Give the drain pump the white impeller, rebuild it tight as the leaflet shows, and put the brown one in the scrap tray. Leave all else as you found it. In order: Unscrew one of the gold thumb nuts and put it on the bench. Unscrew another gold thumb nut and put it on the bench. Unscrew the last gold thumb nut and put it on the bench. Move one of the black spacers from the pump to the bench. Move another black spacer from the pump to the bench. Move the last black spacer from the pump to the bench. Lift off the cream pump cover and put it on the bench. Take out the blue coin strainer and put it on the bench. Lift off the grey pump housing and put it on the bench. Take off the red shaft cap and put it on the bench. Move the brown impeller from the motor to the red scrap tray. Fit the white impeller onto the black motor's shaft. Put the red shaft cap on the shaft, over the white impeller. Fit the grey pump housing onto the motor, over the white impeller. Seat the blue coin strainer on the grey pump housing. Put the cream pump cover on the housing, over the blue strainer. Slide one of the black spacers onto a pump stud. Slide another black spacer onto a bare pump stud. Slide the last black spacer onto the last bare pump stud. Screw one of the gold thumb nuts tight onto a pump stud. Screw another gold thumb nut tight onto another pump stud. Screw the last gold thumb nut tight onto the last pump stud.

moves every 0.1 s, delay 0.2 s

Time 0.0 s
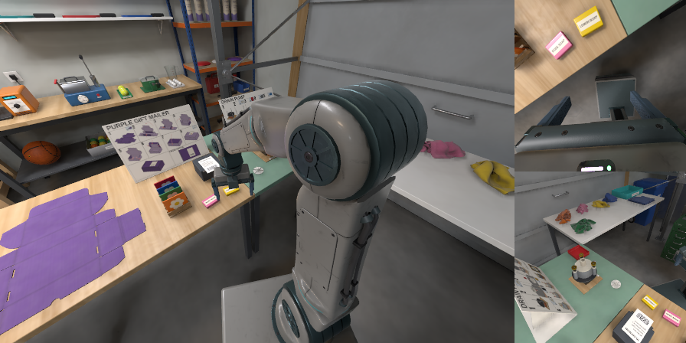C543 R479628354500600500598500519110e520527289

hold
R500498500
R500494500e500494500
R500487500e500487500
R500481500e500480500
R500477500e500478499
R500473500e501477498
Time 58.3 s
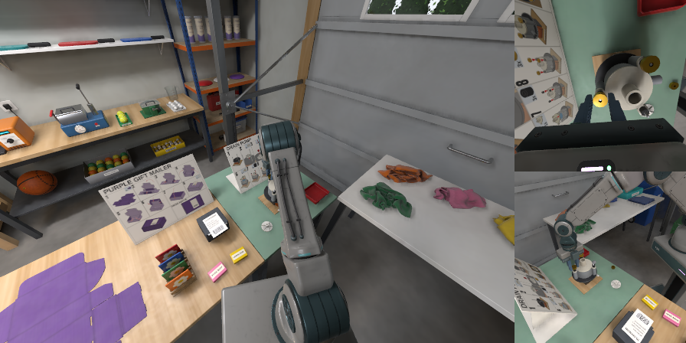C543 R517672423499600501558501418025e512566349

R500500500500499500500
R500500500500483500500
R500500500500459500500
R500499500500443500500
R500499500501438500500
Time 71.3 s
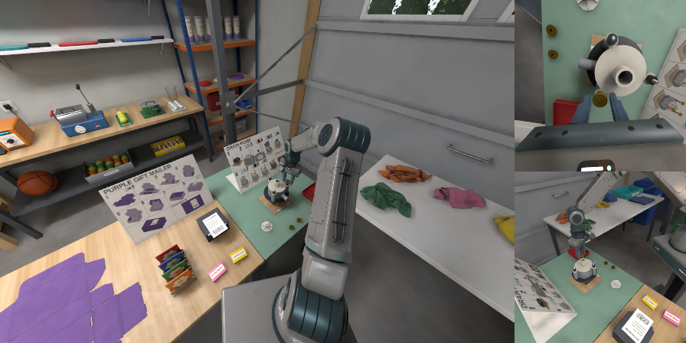C543 R541673414500600500418500558034e551562345

R499499500499563500500
R500500500499564500500
R501500500500564500500
R500500500500564500500
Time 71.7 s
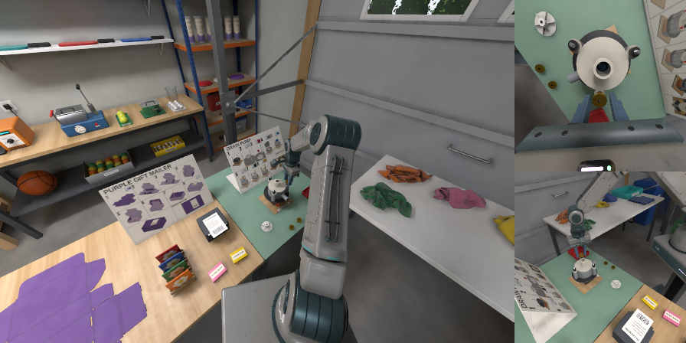C543 R541672414500600501477499597034e545560345

R500500499500564500500
R500500499499564501500
R500500500499563501500
R500500500499563500500
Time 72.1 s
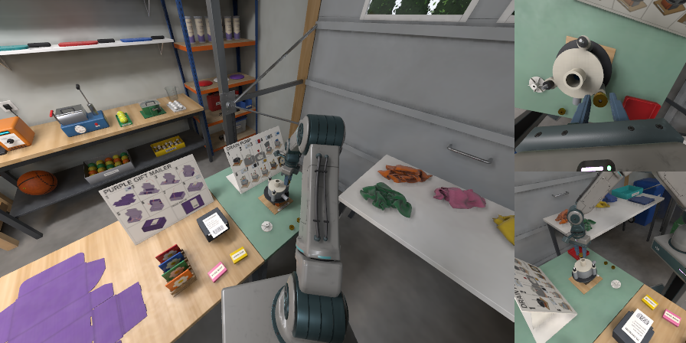C543 R541672414500600501562499578034e536559345

R500501500500564500500
R500500500500564500500
R501500500500564500500
R500500500499563500500
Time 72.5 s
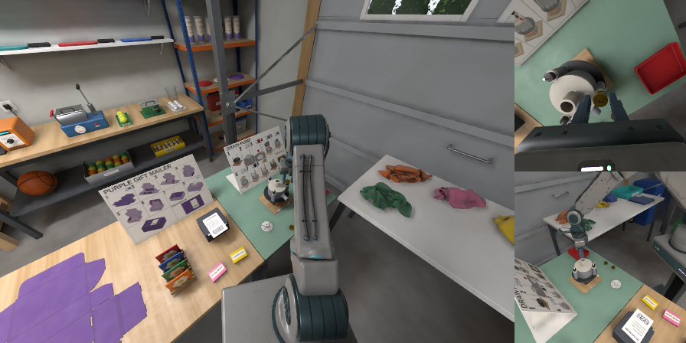C543 R541672414500600501600500501034e527560346

R500501500500563500500
R500500500500564500500
R500500500500564500500e476508502
R500500500500564501500
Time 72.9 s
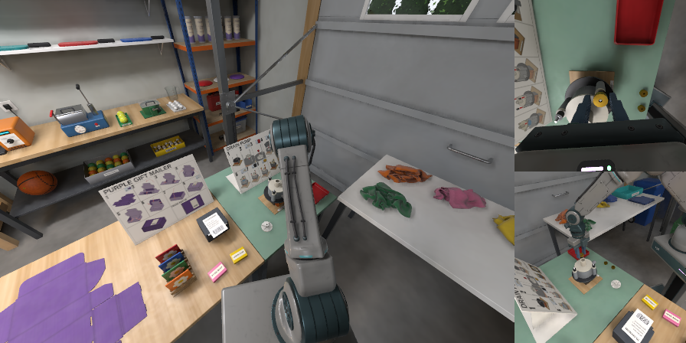C543 R541672414500600500563500422034e519562347

R500500500500563500500
R501500499500563500500
R500500499500563500500
R500500500500564500500
